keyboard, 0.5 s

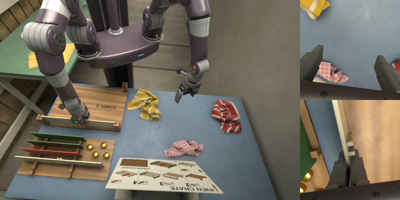R -335 769 343, -7 100 1, 6 0 100, 10. L 233 621 442, 0 100 0, 89 0 46, 94. Base. Camera 1644, 5 83 55, 100 -6 0

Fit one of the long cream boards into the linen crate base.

R> f12 x9
